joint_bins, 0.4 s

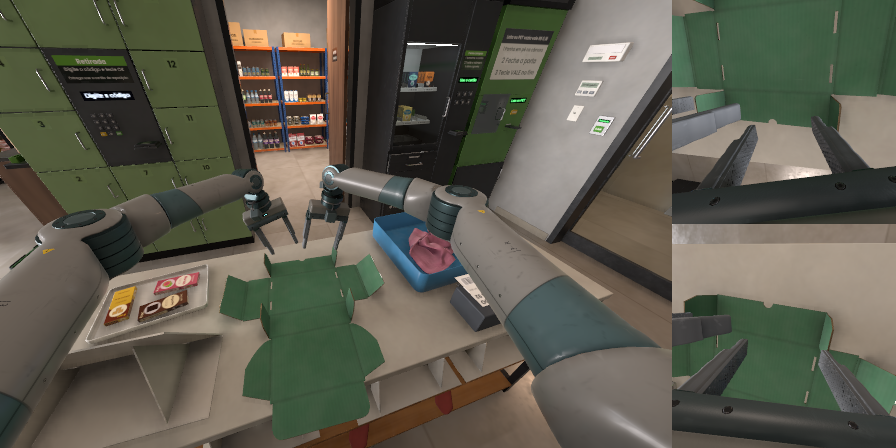R joints 89 16 -91 58 100 -79 -142, 766 -67 114, -1 23 -97, 4 -97 -23, 103. L joints 90 16 -94 57 102 -75 -130, 783 62 117, 3 -27 -96, -19 94 -27, 78. Torso joints 700. Base. Camera 147 -14 624, 81 -14 -56, -17 -99 0

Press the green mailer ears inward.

128 146 105 185 104 129 170 240 136 131 112 138 122 127 237 200 129 128 128 128
